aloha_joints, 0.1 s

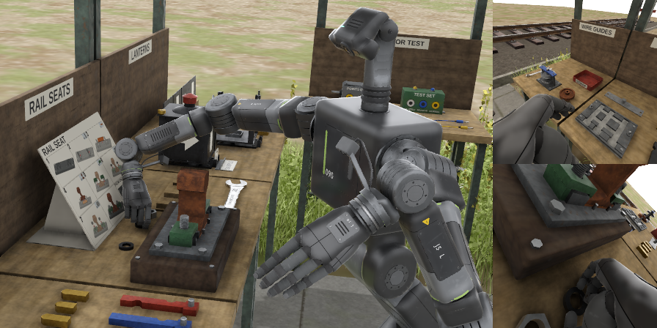R joints 71 67 -96 54 135 -78 -116, 405 -499 -3, 0 0 -100, 1 100 0, 21, tips 16 21 106, 17 71 107, 7 44 71, -10 40 62, -21 39 56. L joints 22 53 30 120 68 -97 57, 418 402 320, 32 -56 -77, -87 -50 0, 96, tips 15 12 123, 21 -106 124, 4 -106 125, -13 -107 122, -28 -104 102. Torso joints 294. Base. Camera 876 1247 794, -39 -87 -31, -92 39 6
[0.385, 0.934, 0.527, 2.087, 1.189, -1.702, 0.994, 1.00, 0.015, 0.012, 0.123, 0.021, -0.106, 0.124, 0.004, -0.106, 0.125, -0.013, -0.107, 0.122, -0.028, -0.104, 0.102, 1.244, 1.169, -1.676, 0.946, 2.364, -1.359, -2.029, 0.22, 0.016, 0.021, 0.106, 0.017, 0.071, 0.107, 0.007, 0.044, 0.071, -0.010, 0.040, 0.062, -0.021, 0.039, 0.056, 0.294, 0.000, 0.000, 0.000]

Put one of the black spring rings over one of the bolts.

[0.385, 0.934, 0.527, 2.087, 1.189, -1.702, 0.994, 1.00, 0.015, 0.012, 0.123, 0.021, -0.106, 0.124, 0.004, -0.106, 0.125, -0.013, -0.107, 0.122, -0.028, -0.104, 0.102, 1.246, 1.170, -1.676, 0.946, 2.363, -1.361, -2.028, 0.06, 0.017, 0.029, 0.104, 0.018, 0.063, 0.104, 0.007, 0.044, 0.068, -0.010, 0.040, 0.059, -0.020, 0.039, 0.054, 0.294, 0.000, 0.000, 0.000]
